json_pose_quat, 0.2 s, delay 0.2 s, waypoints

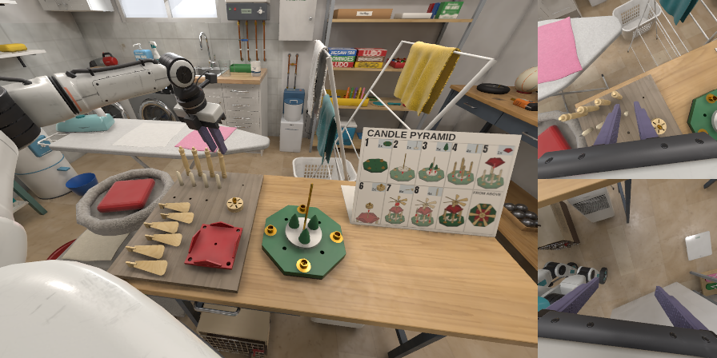R 222 -458 133, 0 0 -100, 1 -100 0, 128. L 544 487 180, 33 3 -94, 13 -99 1, 31. Base. Head 31 39. Camera 143 45 511, 66 40 -63, 52 -85 0
{"right": {"position": [0.222, -0.458, 0.133], "rotation": [0.001, -1.000, -0.004, -0.001], "gripper": 0.128}, "left": {"position": [0.544, 0.487, 0.180], "rotation": [0.006, -0.983, -0.066, -0.170], "gripper": 0.031}, "base": [0.000, 0.000, 0.000], "head": [0.547, 0.680]}

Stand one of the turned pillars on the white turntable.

{"right": {"rotation": [0.000, -1.000, 0.000, 0.000]}, "left": {"position": [0.564, 0.519, 0.175], "rotation": [0.011, -0.983, -0.065, -0.174]}, "base": [0.000, 0.000, 0.001], "head": [0.545, 0.680]}
